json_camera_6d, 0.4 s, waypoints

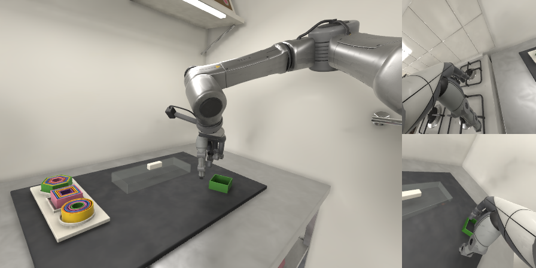R 13 98 608, -10 97 22, 34 -18 92, 46, tips 12 8 134, 16 93 136, 7 47 80, -11 44 71. L -367 4 128, -8 97 23, 95 15 -28, 104, tips 9 10 133, 25 -112 135, 7 -113 135, -11 -113 131. Base. Camera 320, 9 -97 -23
{"right": {"position": [0.013, 0.098, 0.608], "rotation": [-0.934, -0.166, 0.316, 0.343, -0.179, 0.922], "gripper": 0.046, "thumb": [0.012, 0.008, 0.134], "index": [0.016, 0.093, 0.136], "middle": [0.007, 0.047, 0.080], "ring": [-0.011, 0.044, 0.071]}, "left": {"position": [-0.367, 0.004, 0.128], "rotation": [0.301, -0.192, 0.934, 0.950, 0.147, -0.275], "gripper": 0.104, "thumb": [0.009, 0.010, 0.133], "index": [0.025, -0.112, 0.135], "middle": [0.007, -0.113, 0.135], "ring": [-0.011, -0.113, 0.131]}, "base": [0.000, 0.000, 0.000]}

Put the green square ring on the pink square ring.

{"right": {"position": [0.063, 0.110, 0.644], "rotation": [-0.930, -0.160, 0.331, 0.357, -0.182, 0.916], "gripper": 0.046, "thumb": [0.012, 0.008, 0.134], "index": [0.016, 0.093, 0.136], "middle": [0.007, 0.047, 0.079], "ring": [-0.011, 0.043, 0.071]}, "left": {"position": [-0.367, 0.004, 0.128], "rotation": [0.300, -0.192, 0.934, 0.950, 0.149, -0.275], "gripper": 0.104, "thumb": [0.009, 0.010, 0.133], "index": [0.025, -0.112, 0.135], "middle": [0.007, -0.113, 0.135], "ring": [-0.011, -0.113, 0.131]}, "base": [0.000, 0.000, 0.000]}
